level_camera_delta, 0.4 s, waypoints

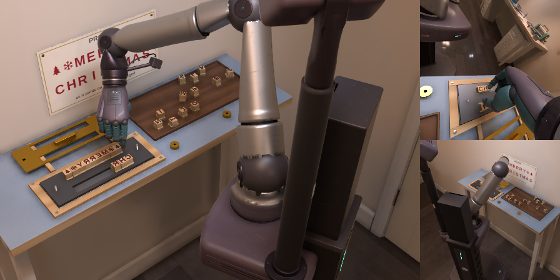R -200 937 1062, 0 100 -1, 4 -1 -100, 13, tips 15 27 124, 15 66 126, 7 43 74, -10 40 66, -21 39 59. Base. Camera 1013, 1 66 75, 100 -2 0

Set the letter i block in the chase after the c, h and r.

R524500552501592500501t500500500i499499500m500500500r500500499l500500500 B500500500
